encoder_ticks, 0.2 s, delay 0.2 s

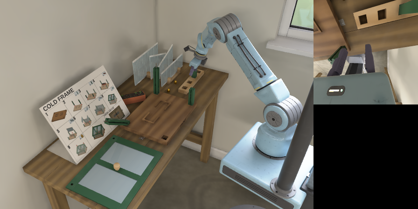R joints 11 51 -25 84 29 51 100, 641 -246 162, 24 5 -97, 20 -98 0, 46. Torso joints 586. Base. Camera -173 988 1018, 53 -59 -60, -75 -66 -1
2167,2625,1759,3008,2376,2628,3181,46,586,0,0,2048

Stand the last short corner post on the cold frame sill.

2280,2745,1765,2716,2329,2787,3159,46,586,0,0,2048
